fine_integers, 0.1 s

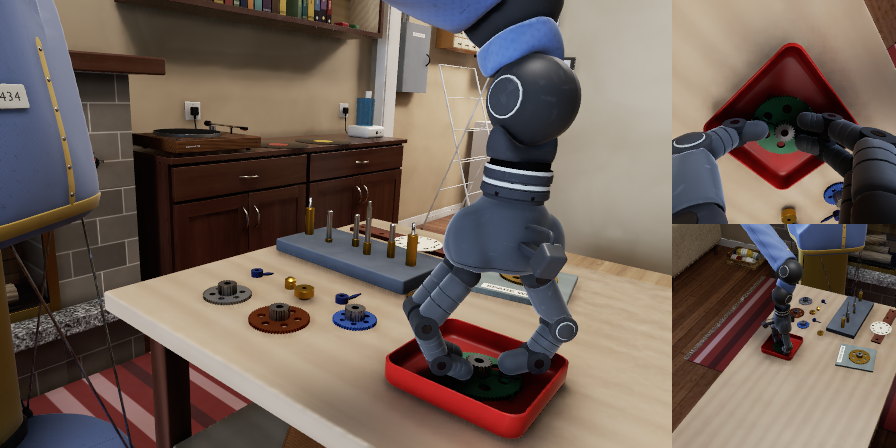R 920 -351 13, -6 -2 -100, -97 -25 6, 32, tips 0 -30 159, 15 24 160, -15 25 160. Camera 845 -823 278, -15 95 -26, 98 17 4
92037,-35055,1297,24390,-18955,-567,3204,0,-3012,15885,1517,2426,15979,-1517,2458,16049

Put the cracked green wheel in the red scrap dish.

92144,-34693,2503,24516,-18793,-585,3060,0,-2780,15911,1517,2499,15968,-1517,2436,16047
